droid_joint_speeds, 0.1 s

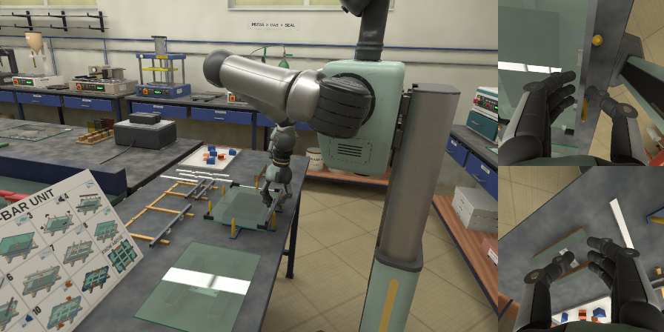R joints 109 71 -122 122 -76 -2 65, 406 -375 987, -1 0 -100, 29 96 -1, 20, tips 0 -20 145, 23 18 146, 0 18 146, -23 18 147. L joints 102 -10 -118 120 -61 -8 -131, 300 -53 938, 9 0 -100, -98 -20 -9, 17, tips 0 18 144, 23 -17 147, 0 -17 146, -23 -17 146. Torso joints 827. Base. Camera -39 895 1456, 40 -84 -36, -90 -44 3

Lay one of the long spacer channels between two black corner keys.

[0.00, -0.01, 0.00, 0.00, 0.00, 0.00, 0.01, 0.84, 0.000, 0.000, 0.000, 0.000, 0.000, 0.000, 0.000, 0.000, 0.000, 0.000, 0.000, 0.000, 0.16, 0.19, 0.09, 0.30, -0.08, 0.10, 0.09, 0.86, 0.000, 0.000, 0.000, 0.000, 0.000, 0.000, 0.000, 0.000, 0.000, 0.000, 0.000, 0.000, 0.000, 0.000, 0.000, 0.00]
